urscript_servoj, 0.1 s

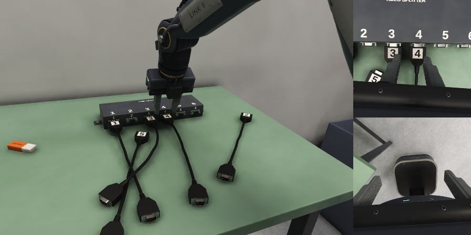R joints -38 33 -1 76 -15 84 40, 445 5 222, 0 0 -100, 0 -100 0, 110. L joints 37 26 -24 80 10 38 -23, 390 669 60, 29 24 -93, 66 -75 1, 39. Torso joints 423. Camera -190 401 346, 83 34 -44, 40 -92 5
servoj([-0.6563, 0.5716, -0.0233, 1.3225, -0.2681, 1.4647, 0.6929]) # right
rq_move(0) # right
servoj([0.6456, 0.4537, -0.4188, 1.3933, 0.1697, 0.6666, -0.3940]) # left
rq_move(165) # left
set_torso([0.423])

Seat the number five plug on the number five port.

servoj([0.7916, 0.4187, -0.3247, 1.4217, 0.2349, 0.6839, -0.6410]) # left
